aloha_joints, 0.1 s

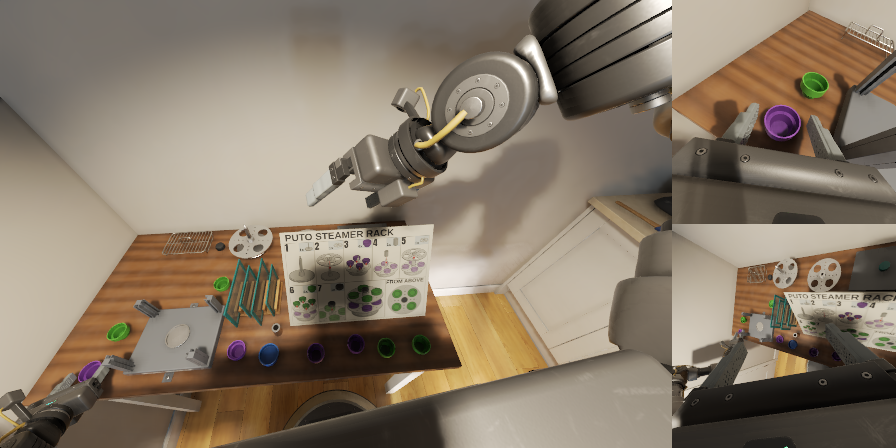R joints 123 34 -76 144 -68 6 22, 394 -78 1301, 39 50 -77, 27 -87 -42, 110. L joints 33 77 -122 101 63 -31 -98, 355 592 855, 81 24 -53, 28 -96 0, 68. Torso joints 841. Base. Camera 129 -14 1536, 67 -12 -73, -18 -98 0
[0.580, 1.338, -2.132, 1.759, 1.100, -0.546, -1.713, 0.62, 2.153, 0.600, -1.330, 2.511, -1.182, 0.102, 0.387, 1.00, 0.841, 0.000, 0.000, 0.000]

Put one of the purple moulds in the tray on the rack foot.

[0.580, 1.338, -2.132, 1.759, 1.100, -0.546, -1.713, 0.41, 2.153, 0.600, -1.330, 2.510, -1.182, 0.102, 0.386, 1.00, 0.841, 0.000, 0.000, 0.000]
